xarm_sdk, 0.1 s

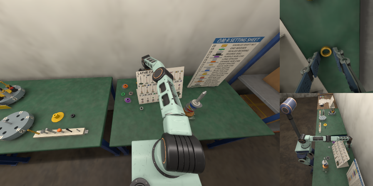R 728 -26 24, 1 -21 -98, 100 4 0, 39. Base. Camera -4 131 747, 62 -4 -78, -6 -100 0
arm.set_servo_cartesian([728.2, -25.9, 23.9, -179.9, 12.3, 92.1])
arm.set_gripper_position(242)
base.move(0.0, 0.0, 0.0)

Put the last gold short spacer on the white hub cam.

arm.set_servo_cartesian([728.3, -25.6, 24.0, -179.9, 12.3, 92.1])
arm.set_gripper_position(2)
base.move(-0.2, 0.1, 0.0)
